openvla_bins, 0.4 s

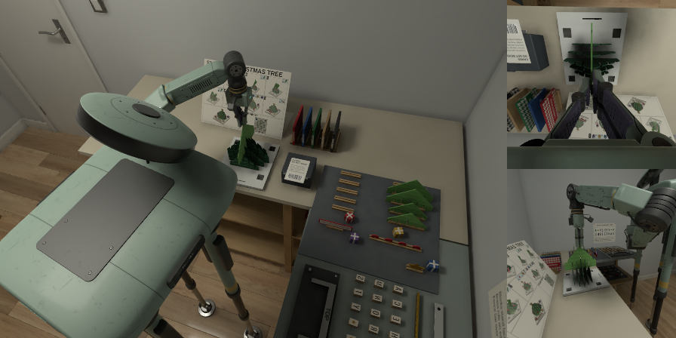R -41 -186 1265, 9 63 77, -94 -20 27, 2. Base. Camera 1097, -9 -63 -77

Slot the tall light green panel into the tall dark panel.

128 131 132 128 128 128 0 128 128 128
